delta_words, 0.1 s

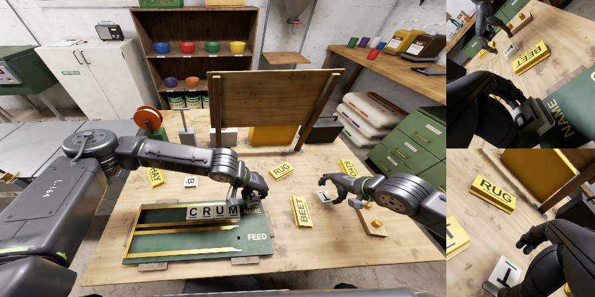R 368 483 248, 0 100 0, -15 0 99, 56, tips 13 5 104, 20 74 105, 5 74 105, -8 34 55, -18 33 50. L 98 468 225, 0 100 1, -99 0 -16, 38, tips 13 -14 104, 20 -64 105, 5 -64 105, -8 -34 48, -18 -35 43. Base. Camera 538, 0 72 69, 100 0 0

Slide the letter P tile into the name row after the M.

R right 0 close 1t500500500i500500500m500500500r500500500l500500500 L right 6 down 16 near 29 tipnear 1 cw 6 close 15t503470491i499517496m500516495r500500500l501501501 B500500500
